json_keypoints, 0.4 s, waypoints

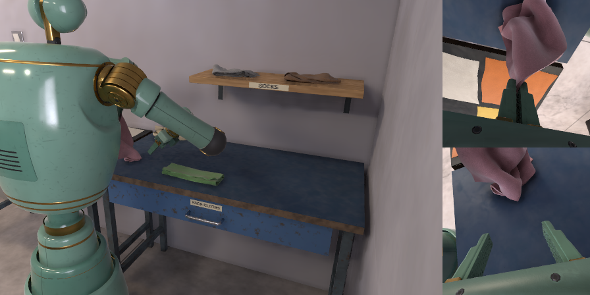R 440 -90 862, 6 68 -73, 100 -9 -1, 72. L 466 113 983, -1 30 -95, -100 0 1, 3. Base. Camera -701 -827 1390, 87 34 -36, 37 -93 2
{"right": {"points": [432.8, -171.5, 950.0, 394.5, -86.1, 862.0, 485.7, -94.8, 861.6]}, "left": {"points": [467.1, 77.6, 1097.6, 454.4, 113.4, 983.2, 477.6, 113.4, 982.9]}, "base": [0.0, 0.0, 0.000]}

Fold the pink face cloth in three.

{"right": {"points": [433.7, -177.8, 947.5, 394.9, -89.8, 862.4, 486.2, -97.5, 862.1]}, "left": {"points": [462.6, 60.8, 1108.1, 448.8, 106.1, 997.2, 473.4, 106.7, 997.1]}, "base": [0.0, 0.1, 0.000]}
